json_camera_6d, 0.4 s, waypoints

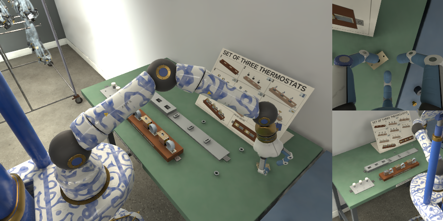R 379 199 804, 34 76 56, 30 48 -83, 41, tips 0 -29 133, 25 15 133, -25 14 133. Base. Camera 1559, -2 -76 -65
{"arm": {"position": [0.379, 0.199, 0.804], "rotation": [0.894, -0.444, 0.064, 0.297, 0.481, -0.825], "gripper": 0.041, "thumb": [0.000, -0.029, 0.133], "index": [0.025, 0.015, 0.133], "middle": [-0.025, 0.014, 0.133]}, "base": [0.000, 0.000, 0.000]}

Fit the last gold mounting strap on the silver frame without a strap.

{"arm": {"position": [0.378, 0.214, 0.826], "rotation": [0.885, -0.460, 0.079, 0.320, 0.476, -0.819], "gripper": 0.041, "thumb": [0.000, -0.029, 0.133], "index": [0.025, 0.015, 0.133], "middle": [-0.024, 0.014, 0.133]}, "base": [0.000, 0.000, 0.000]}
